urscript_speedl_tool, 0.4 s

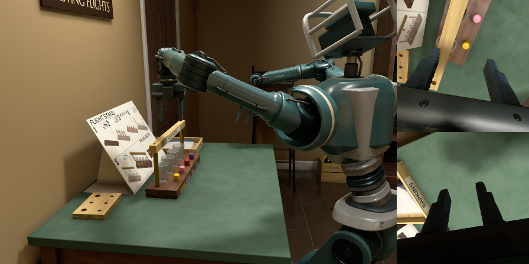R 205 350 1581, -30 95 7, 92 30 -25, 35. L -104 234 1148, 0 100 2, 100 1 -7, 60. Base. Camera 488, -1 25 97, 100 3 0

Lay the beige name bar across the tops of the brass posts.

speedl(in_tool([0.000, 0.000, 0.000, 0.00, 0.00, 0.00]), a=5) # right
rq_move(174) # right
speedl(in_tool([-0.193, 0.019, -0.006, 0.00, -0.02, -0.33]), a=5) # left
rq_move(115) # left
set_base([0.000, 0.000, 0.000])
